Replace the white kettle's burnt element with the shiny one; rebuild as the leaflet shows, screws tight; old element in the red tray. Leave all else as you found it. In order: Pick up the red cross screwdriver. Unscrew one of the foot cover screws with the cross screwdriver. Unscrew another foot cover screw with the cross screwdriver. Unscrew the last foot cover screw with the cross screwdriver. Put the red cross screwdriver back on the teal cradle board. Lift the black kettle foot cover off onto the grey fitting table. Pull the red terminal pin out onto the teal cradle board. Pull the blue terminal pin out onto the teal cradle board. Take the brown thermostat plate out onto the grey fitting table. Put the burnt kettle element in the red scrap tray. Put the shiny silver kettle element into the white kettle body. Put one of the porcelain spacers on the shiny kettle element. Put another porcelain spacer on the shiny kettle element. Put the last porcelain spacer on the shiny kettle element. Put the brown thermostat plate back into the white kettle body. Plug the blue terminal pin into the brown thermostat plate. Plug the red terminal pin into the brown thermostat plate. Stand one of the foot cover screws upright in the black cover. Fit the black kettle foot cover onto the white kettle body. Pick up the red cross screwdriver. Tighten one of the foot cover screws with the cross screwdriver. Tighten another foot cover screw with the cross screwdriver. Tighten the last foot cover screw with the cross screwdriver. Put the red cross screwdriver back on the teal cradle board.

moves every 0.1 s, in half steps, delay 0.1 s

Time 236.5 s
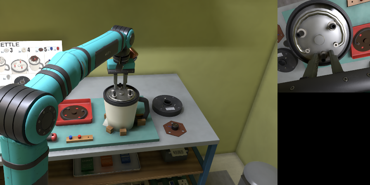C533 R492657500500600500402500481028

hold
R498494498
R498484498
R500468498
R502446496
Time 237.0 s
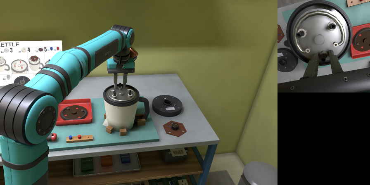C533 R492655500500600500402500481027

R509428495500500500519
R525428493
R547440491
R578458488
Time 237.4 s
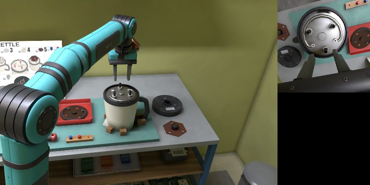C533 R496643500500600500402500481046

R602468483
R621474479
R627478478
R625488479
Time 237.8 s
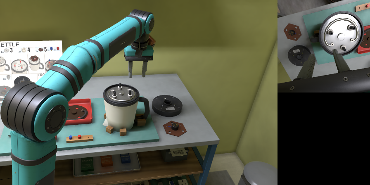C533 R515639497499600500402499481046

R615502480
R596528482
R580554485
R568582487
